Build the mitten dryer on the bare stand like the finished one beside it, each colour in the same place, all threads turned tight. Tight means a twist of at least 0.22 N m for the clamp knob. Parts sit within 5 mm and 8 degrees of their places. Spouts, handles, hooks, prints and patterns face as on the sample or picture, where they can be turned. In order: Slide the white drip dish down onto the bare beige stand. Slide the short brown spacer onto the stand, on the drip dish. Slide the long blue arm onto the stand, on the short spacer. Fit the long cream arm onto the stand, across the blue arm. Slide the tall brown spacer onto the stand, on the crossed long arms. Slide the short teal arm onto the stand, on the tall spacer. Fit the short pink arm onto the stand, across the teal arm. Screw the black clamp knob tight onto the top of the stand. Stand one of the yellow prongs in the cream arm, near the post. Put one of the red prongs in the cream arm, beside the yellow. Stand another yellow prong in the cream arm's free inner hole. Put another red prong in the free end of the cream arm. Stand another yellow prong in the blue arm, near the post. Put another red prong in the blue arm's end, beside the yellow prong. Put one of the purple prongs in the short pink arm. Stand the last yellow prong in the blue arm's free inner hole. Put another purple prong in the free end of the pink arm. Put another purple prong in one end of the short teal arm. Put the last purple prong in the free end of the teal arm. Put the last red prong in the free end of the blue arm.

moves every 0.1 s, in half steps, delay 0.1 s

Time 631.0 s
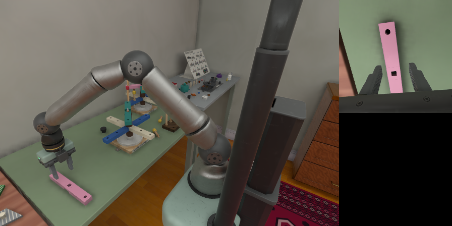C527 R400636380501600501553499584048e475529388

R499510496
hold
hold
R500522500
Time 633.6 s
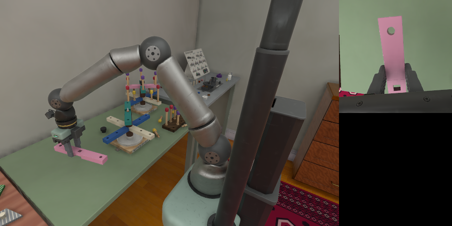C527 R411613397500600500528500596031e493516396

R544438570500480500500
R542442574500480500500
R543446579500480500500
R544452580499482498500
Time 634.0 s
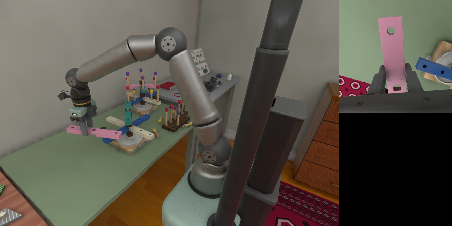C527 R421600414500600500512500599031e505510399

R544456583500482497500
R543462586502480499500
R545468587500480500500e533494522
R546476589500480500500
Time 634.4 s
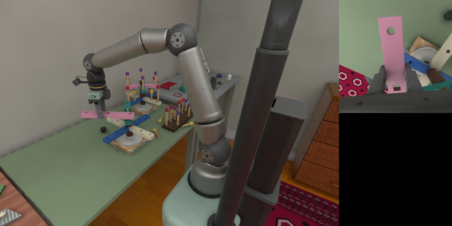C527 R431592433500600500497500600031e512508403

R549486589500480500500
R548500585500482500500
R547514578502484499500
R533526553502486499500
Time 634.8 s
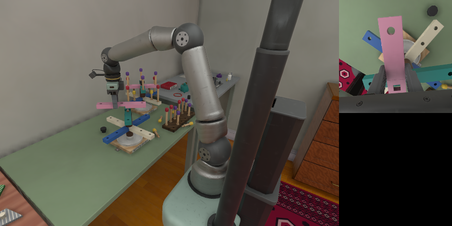C527 R442591452500600500483500599031e517509408

R517530525500492500500
R506520508
hold
hold
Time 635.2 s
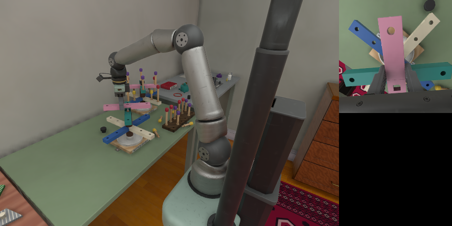C527 R444596455500600500479500598031e517509410

hold
hold
R500510500
R500518500
R500518500
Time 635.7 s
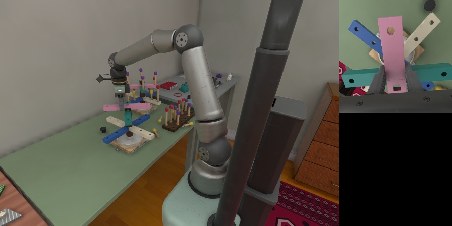C527 R444598455500600500479500598031e516509410

R500514500
R500508500
hold
hold
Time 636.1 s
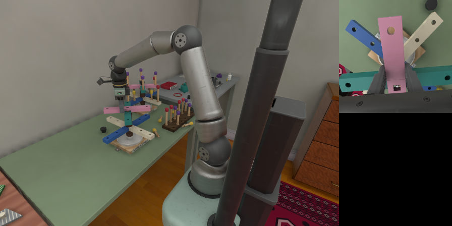C527 R444600455500600500479500598031e516510411

R500508500
R500516500
R500512500
R500504500
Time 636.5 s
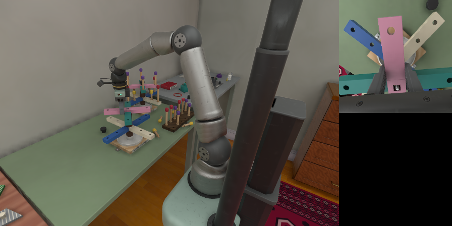C527 R444602455500600500479500598031e515510411

hold
hold
R500506500502498499500
R500512500
R500510497500500500500
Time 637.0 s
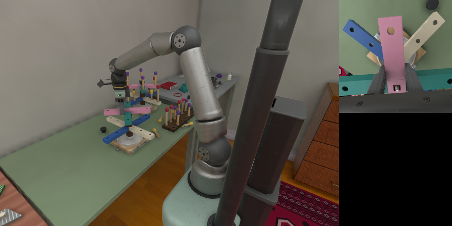C527 R444603455501600501478500598031e515510411

hold
hold
R502500499500500500521
hold
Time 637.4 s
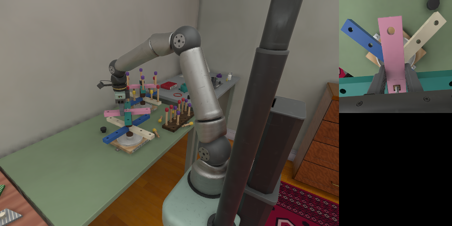C527 R444604455500600501478499598031e515510411

R500500500
hold
hold
hold
R496478501
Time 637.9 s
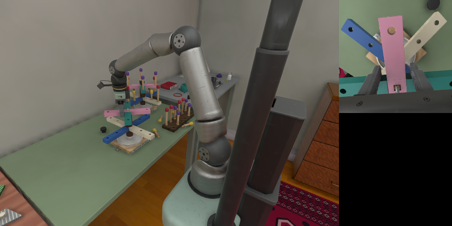C527 R444604455500600501478499598052e515510411

R489456506
R471450518500502500500
R450460530
R435482540
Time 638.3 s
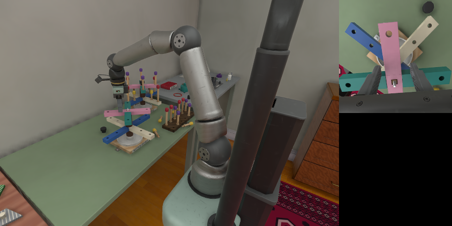C527 R439595458500600501479499598052e512512413

R427502546
R428528548498502501500
R431548542
R439564539
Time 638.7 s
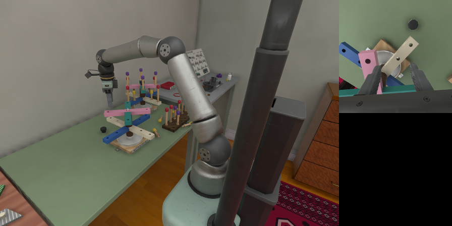C527 R424598468500600500480500598052e498525424

R445574534
R454580532
R460584527
R469588522500502500500
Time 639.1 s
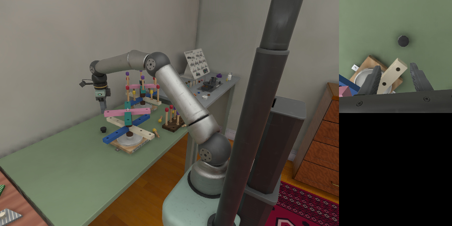C527 R412614476500600500480501598052e487540431

R475588517
R483578511
R492562506501500502500
R497534503
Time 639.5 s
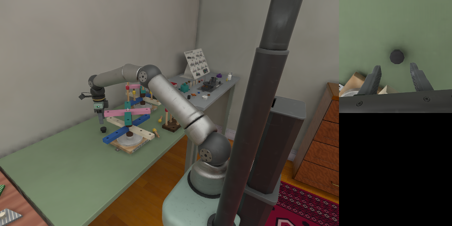C527 R407633479501600499481501598052e481550435

hold
hold
hold
R500522500
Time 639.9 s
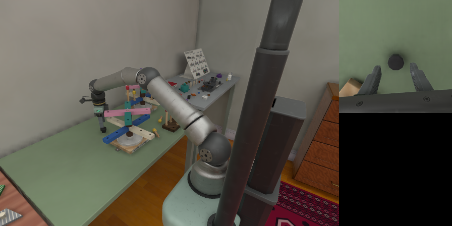C527 R407635479500600500481500598052e481551435

R500544500
R500550500
R500540500
R502524499
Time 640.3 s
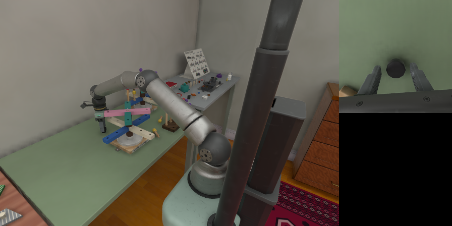C527 R407645479500600500481500598052e480555436

hold
hold
hold
R500500500500500500460
R500500500500500500460
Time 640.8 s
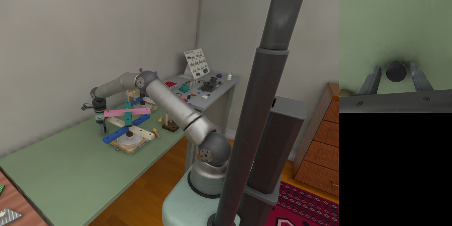C527 R407646479500600500481500598052e480555436

R500500500500500500460
R500500500500500500490
R500500500500500500490
R500500500500500500490
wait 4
R500466500500498500500
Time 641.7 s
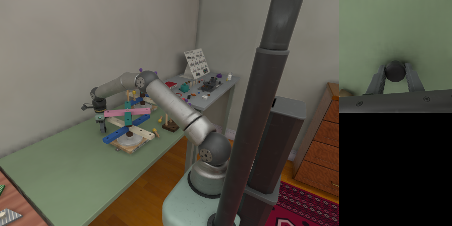C527 R407646479500600500481500598034e480555436

R499430498500492500500
R496406495500480500500
R497400493500468500500
R501396486500464500500
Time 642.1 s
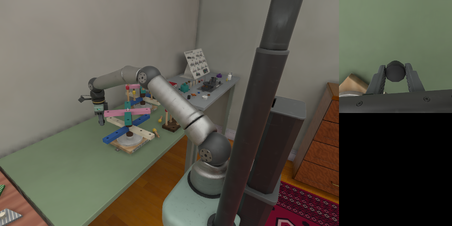C527 R407627478500600500466500594034e483547434

R505394481500464500500
R514398476499464498500
R529404472499464498500
R546412468500464500500e556434483
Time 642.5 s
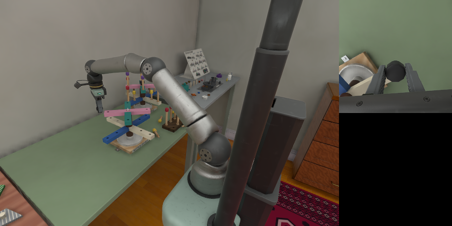C527 R410604473500600500441500581034e489536429

R562422465500464500500
R578440466499464498500
R589456467499464498500
R596470469500464500500
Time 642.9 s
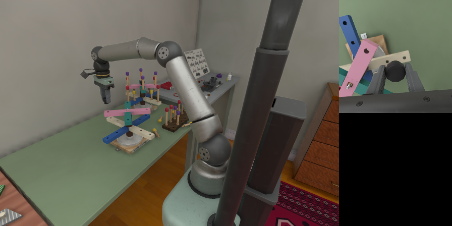C527 R427590465500600500421500561034e506520423

R599482469500464500500
R594494470499466498500
R584506473499470498500
R555520482499478498500
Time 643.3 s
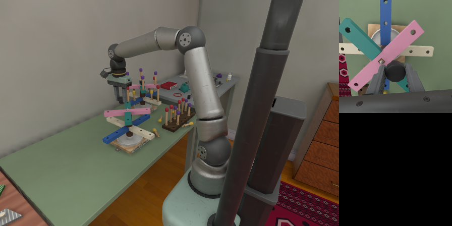C527 R448588459500600500408500539034e522509412

R525526490499486498500
R507518497
R503506497
hold
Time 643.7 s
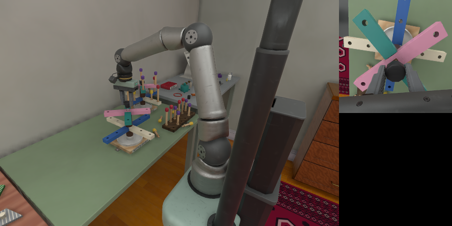C527 R451592457501600500406501533034e524508411

hold
R498504501
R498508501
R500512500
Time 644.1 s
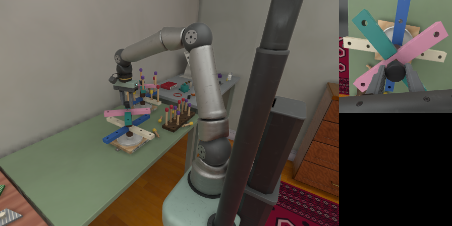C527 R451593457501600500406501533034e524508412

R500514500
R500514500
R500514500
hold
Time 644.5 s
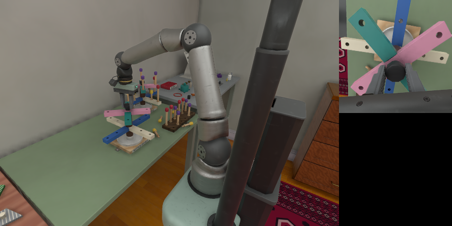C527 R451596457500600500406500533034e524508412

R500504500
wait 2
R500504500500546500500
R500504500500592500500
R500504500500606500500
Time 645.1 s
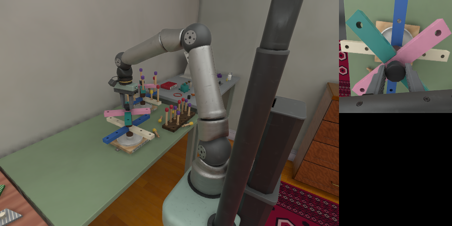C527 R451596457500600500416500555034e523508411

R500504500500608500500
R500504500500608500500
R500504500502608499500
R500506500502608499500
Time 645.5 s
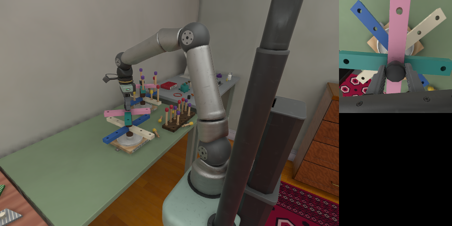C527 R451596457500600500483500599034e520508408

R500506500502610499500
R500506500502610499500
R500506500502608499500
R500506500502608499500
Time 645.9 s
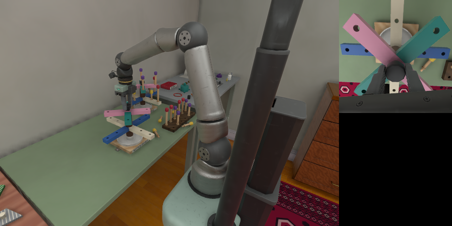C527 R451596457500600499561500579034e519507406

R500506500502610499500
R500506500502610499500
R500506500502608499500
R500506500500608497500e493502498
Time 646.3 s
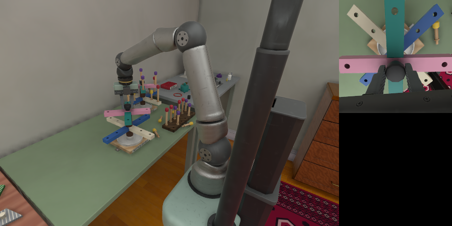C527 R451596457500600500600500508034e517507403

R501506502500610497500
R501506502499608498500
R501506502499608498500
R500506500499608498500
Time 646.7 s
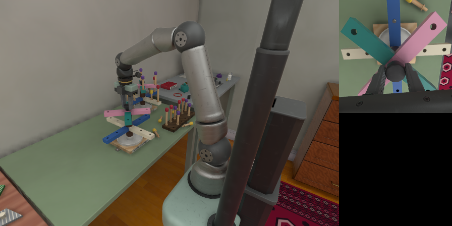C527 R451596457500600500574500432034e516507402

R500506500499610498500
R500506500499610498500
R500506500499608498500
R500506500499608498500
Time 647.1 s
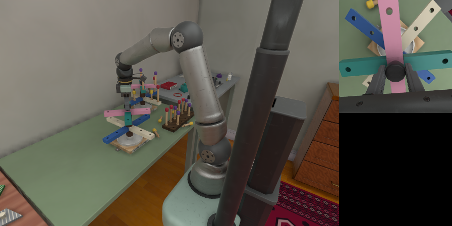C527 R451596457500600500499500400034e514507400

R500506500499602498500
R500506500500564500500
hold
hold
